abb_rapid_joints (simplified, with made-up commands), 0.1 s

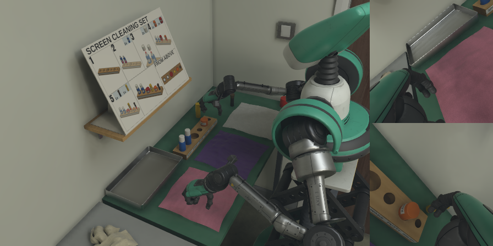R joints 37 33 -38 107 12 -90 33, 535 -201 98, 0 -28 -96, 100 -1 0, 64, tips 15 7 124, 24 87 125, 7 86 125, -10 40 66, -21 39 59. L joints -41 44 30 143 39 -65 22, 327 329 86, -1 -1 -100, -100 0 1, 47, tips 15 -16 124, 24 -77 125, 7 -78 125, -10 -40 66, -22 -39 60. Torso joints 282. Base. Camera -90 1070 1029, 43 -70 -57, -87 -49 -5
T_ROB_R: MoveAbsJ [37.0,33.2,-38.3,107.4,11.6,-90.0,33.3], v10, fine, tool0;
T_ROB_R: g_MoveTo 64.4;
T_ROB_R: Set_thumb [15.0,7.0,124.3];
T_ROB_R: Set_index [23.8,86.7,125.0];
T_ROB_R: Set_middle [6.6,86.3,125.2];
T_ROB_R: Set_ring [-9.6,40.3,65.8];
T_ROB_R: Set_little [-21.5,39.1,59.3];
T_ROB_L: MoveAbsJ [-40.8,43.7,29.9,142.8,39.4,-65.5,21.8], v10, fine, tool0;
T_ROB_L: g_MoveTo 46.7;
T_ROB_L: Set_thumb [15.1,-15.7,124.4];
T_ROB_L: Set_index [23.8,-77.1,125.4];
T_ROB_L: Set_middle [6.9,-77.8,125.2];
T_ROB_L: Set_ring [-10.2,-40.3,65.7];
T_ROB_L: Set_little [-21.6,-39.1,59.7];
Set_torso [281.7];
Set_base [0.0,0.0,0.0];

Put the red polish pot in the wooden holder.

T_ROB_R: MoveAbsJ [33.2,37.8,-35.6,112.7,13.6,-90.2,33.4], v300, fine, tool0;
T_ROB_R: g_MoveTo 64.7;
T_ROB_R: Set_thumb [15.1,6.7,124.3];
T_ROB_R: Set_index [23.8,86.9,125.0];
T_ROB_R: Set_middle [6.6,86.5,125.2];
T_ROB_R: Set_ring [-9.6,40.4,65.8];
T_ROB_R: Set_little [-20.7,38.8,59.4];
T_ROB_L: Set_thumb [15.2,-15.8,124.4];
T_ROB_L: Set_index [23.8,-77.8,125.3];
T_ROB_L: Set_middle [6.9,-77.9,125.2];
T_ROB_L: Set_ring [-10.2,-40.1,65.3];
T_ROB_L: Set_little [-21.7,-39.4,59.2];
Set_base [0.1,0.0,0.0];
